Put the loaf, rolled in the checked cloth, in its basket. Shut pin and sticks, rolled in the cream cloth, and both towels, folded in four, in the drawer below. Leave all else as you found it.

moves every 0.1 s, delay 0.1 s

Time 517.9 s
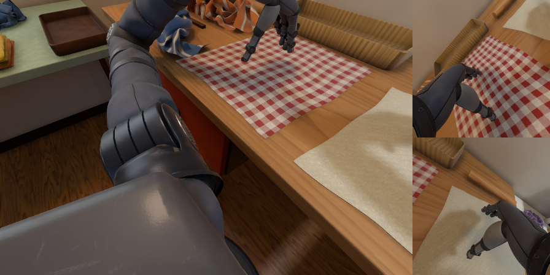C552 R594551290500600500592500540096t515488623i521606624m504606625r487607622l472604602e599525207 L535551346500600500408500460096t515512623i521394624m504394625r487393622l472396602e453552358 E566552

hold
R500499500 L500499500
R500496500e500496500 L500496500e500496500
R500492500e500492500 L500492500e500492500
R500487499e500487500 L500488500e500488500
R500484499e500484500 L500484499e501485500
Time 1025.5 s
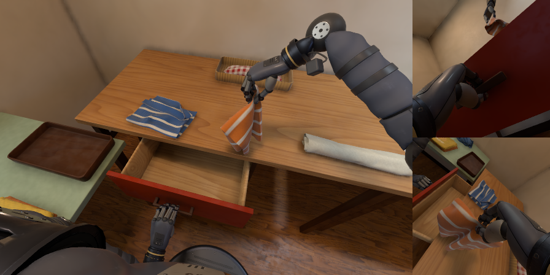C553 R537592352499600499403499525000t518544622i522560625m504559625r488555622l473556609e601566284 L471680297522541588489591460003t516466623i520446625m506451624r488444621l473439609e408624263 E515552

L500498492
L500498489
L499498487
L499498487
L499498487e497500490
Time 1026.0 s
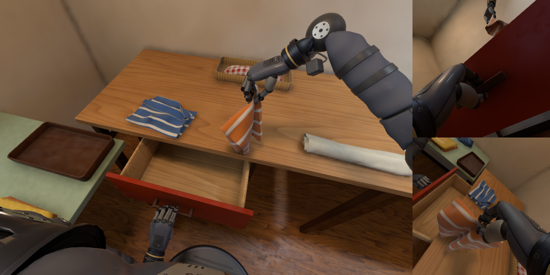C553 R537592352499600499403499525000t518544622i522560625m504559625r488555622l473556609e601566284 L470680295522541588489591460003t516466623i520446625m506451624r488444621l473439609e408624263 E515552

L499498487e497500489
L499498487e497500491
L499498488e498500492
L499498488e498500492
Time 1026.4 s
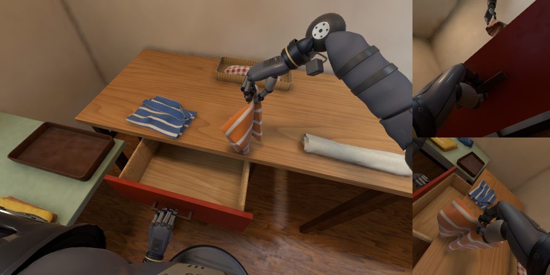C553 R537592352499600499403499525000t518544622i522560625m504559625r488555622l473556609e601566284 L470680292522541588489591460003t515466623i520446625m506451624r488444621l473439609e407624260 E515552

L499498488e498500492
L499498487e498500492
L499498487e498500492
L499498487e498500492
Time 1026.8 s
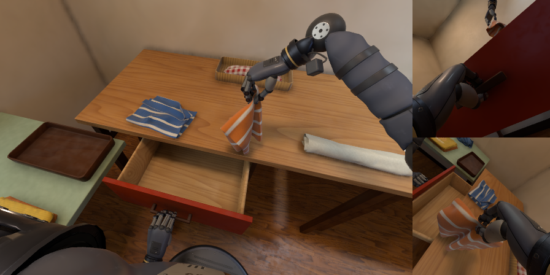C553 R537592352499600499403499525000t518544622i522560625m504559625r488555622l473556609e601566284 L469680290522541588489591460003t516466623i520446625m506451624r488444621l473439609e406624257 E515552

L499498487e498500492
L499498487e498500492
L499498488e498500492
L499498488e499500492
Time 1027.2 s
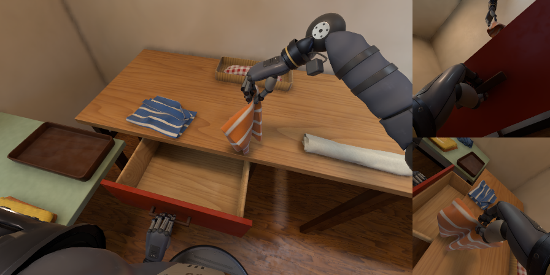C553 R537592352499600499403499525000t518544622i522560625m504559625r488555622l473556609e601566284 L468680288522541588489591460003t515466623i520446625m506451624r488444621l473439609e405624255 E515552

L499498487e499500492
L499498487e499500492
L499498487e498500492
L500498488e498500492
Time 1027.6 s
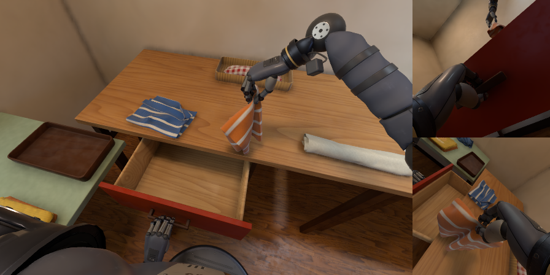C553 R537592352499600500403499525000t518544622i522560625m504559625r488555622l473556609e601566284 L468680285522541588489591460003t516466623i520446625m506451624r488444621l473439609e405624253 E515552

L500498488e499500492
L499498487e499499492
L499498487e499499492
L499498487e499500492
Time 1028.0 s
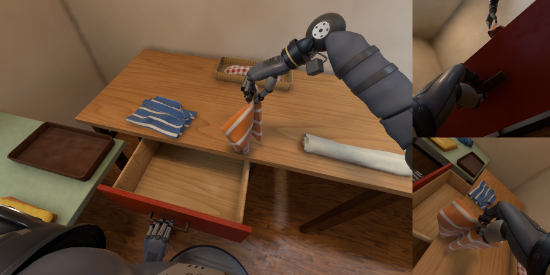C553 R537592352499600499403499525000t518544622i522560625m504559625r488555622l473556609e601566284 L467680283522541588489591460003t516466623i520446625m506451624r488444621l473439609e404624250 E515552

L500498488e499500492
L500498487e499499492
L499498487e499499492
L499498487e499499491
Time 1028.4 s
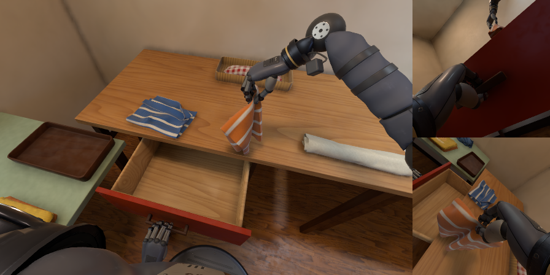C553 R537592352499600499403499525000t518544622i522560625m504559625r488555622l473556609e601566284 L467680281522541588489591460003t515466623i520446625m506451624r488444621l473439609e404624248 E515552

L500498487e499500491
L500498487e499500492
L499497487e499499492
L499497487e499499492
